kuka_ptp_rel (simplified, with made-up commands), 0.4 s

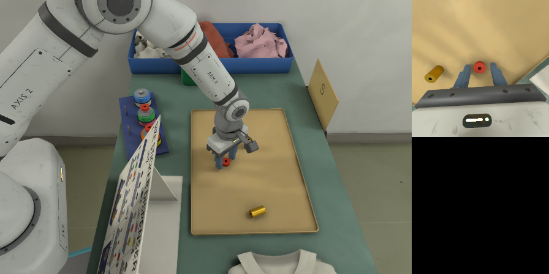R joints -8 48 101 0 30 75, 599 80 24, 0 0 -100, -92 -39 0, 43. Torso joints 489. Base. Camera 365 -398 720, 22 62 -75, 95 -32 1

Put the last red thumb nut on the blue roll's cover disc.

PTP_REL {A1 0.07, A2 0.53, A3 -0.22, A4 0.00, A5 -0.32, A6 -0.07}
GRIP(34.4)
